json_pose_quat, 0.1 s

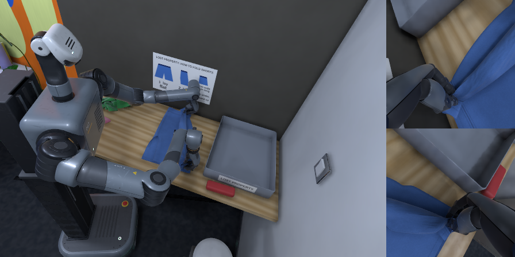R 520 59 53, -54 22 -82, 76 -29 -58, 0, tips 14 51 121, 25 65 123, 6 67 124, -14 63 121. L 553 474 52, -53 23 -82, -82 12 56, 1, tips 17 -34 124, 24 -52 125, 6 -52 125, -13 -48 121. Base. Camera 379 -615 954, 16 71 -69, 99 -9 14
{"right": {"position": [0.520, 0.059, 0.053], "rotation": [0.255, -0.786, -0.538, 0.166], "gripper": 0.000, "thumb": [0.014, 0.051, 0.121], "index": [0.025, 0.065, 0.123], "middle": [0.006, 0.067, 0.124], "ring": [-0.014, 0.063, 0.121]}, "left": {"position": [0.553, 0.474, 0.052], "rotation": [0.139, 0.605, -0.736, -0.270], "gripper": 0.001, "thumb": [0.017, -0.034, 0.124], "index": [0.024, -0.052, 0.125], "middle": [0.006, -0.052, 0.125], "ring": [-0.013, -0.048, 0.121]}, "base": [0.000, 0.000, 0.000]}

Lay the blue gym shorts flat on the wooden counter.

{"right": {"position": [0.521, 0.058, 0.052], "rotation": [0.253, -0.787, -0.537, 0.168], "thumb": [0.022, 0.080, 0.102], "index": [0.024, 0.049, 0.118], "middle": [0.006, 0.054, 0.120], "ring": [-0.014, 0.064, 0.121]}, "left": {"position": [0.553, 0.476, 0.052], "rotation": [0.138, 0.604, -0.737, -0.270], "gripper": 0.000, "thumb": [0.022, -0.075, 0.103], "index": [0.022, -0.026, 0.112], "middle": [0.006, -0.041, 0.118]}}
